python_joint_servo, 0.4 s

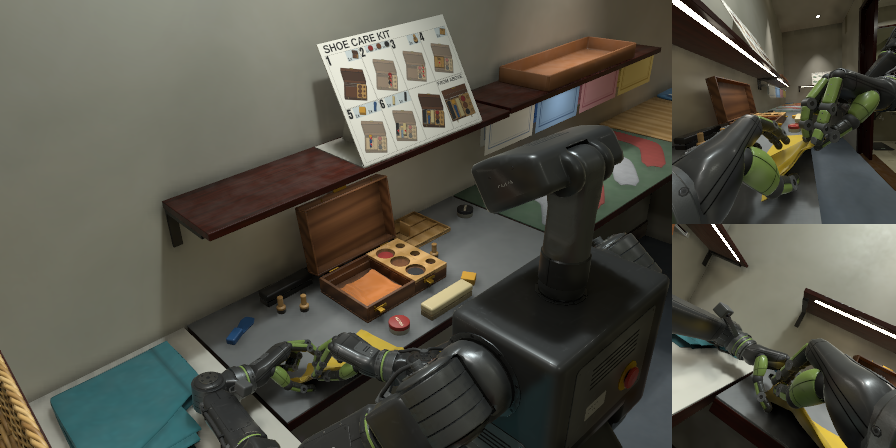R joints 38 10 -84 111 -39 -71 84, 430 140 78, 63 37 -68, 68 15 72, 0, tips 14 37 125, 25 45 124, 7 49 126, -10 43 56, -22 42 51. L joints 40 27 -31 56 122 -88 -60, 475 122 33, -41 -69 -59, -39 72 -57, 46, tips 15 -17 124, 24 -77 125, 6 -77 125, -10 -40 66, -22 -39 60. Torso joints 375. Base. Camera -331 658 913, 69 -54 -48, -64 -77 -6
right.servo_j([0.671, 0.167, -1.461, 1.930, -0.672, -1.247, 1.461])
right.gripper.move(0.000)
right.move_thumb(0.014, 0.037, 0.125)
right.move_index(0.025, 0.045, 0.124)
right.move_middle(0.007, 0.049, 0.126)
right.move_ring(-0.010, 0.043, 0.056)
right.move_little(-0.022, 0.042, 0.051)
left.servo_j([0.690, 0.478, -0.548, 0.981, 2.132, -1.529, -1.042])
left.gripper.move(0.046)
left.move_thumb(0.015, -0.017, 0.124)
left.move_index(0.024, -0.077, 0.125)
left.move_middle(0.006, -0.077, 0.125)
left.move_ring(-0.010, -0.040, 0.066)
left.move_little(-0.022, -0.039, 0.060)
torso.move(0.375)
base.move(0.000, 0.000, 0.000)

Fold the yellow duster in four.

right.move_thumb(0.017, 0.058, 0.117)
right.move_index(0.021, 0.038, 0.121)
right.move_middle(0.005, 0.039, 0.120)
right.move_little(-0.022, 0.042, 0.052)
left.servo_j([0.676, 0.463, -0.509, 0.988, 2.143, -1.501, -1.113])
left.move_thumb(0.015, -0.016, 0.124)
left.move_index(0.024, -0.078, 0.125)
left.move_middle(0.006, -0.077, 0.126)
left.move_ring(-0.010, -0.040, 0.067)
left.move_little(-0.020, -0.039, 0.059)
